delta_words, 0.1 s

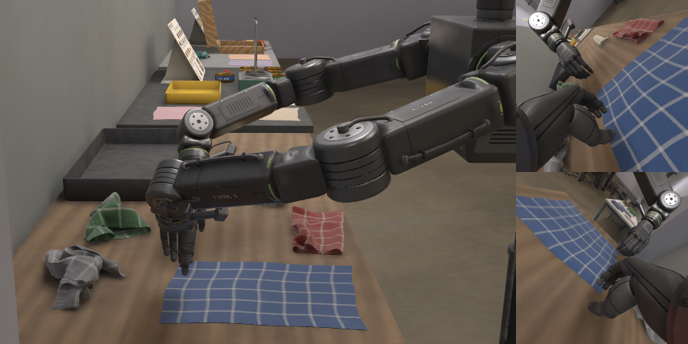R -112 503 1392, 0 100 -4, 3 -4 -100, 31, tips 13 18 105, 18 61 105, 3 61 105, -11 61 102, -23 63 92. L -120 504 1184, 0 100 5, 3 5 -100, 30, tips 13 -18 105, 18 -61 105, 3 -61 105, -11 -62 102, -23 -63 92. Base. Camera 570, 0 27 96, 100 -1 0

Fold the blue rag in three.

R right 0 tipaway 0 close 1t500501500i500500500m500499500r500500500l500500500 L right 0 tipaway 0t500500500i500500500m500501500r500500500l500500500 B512541500
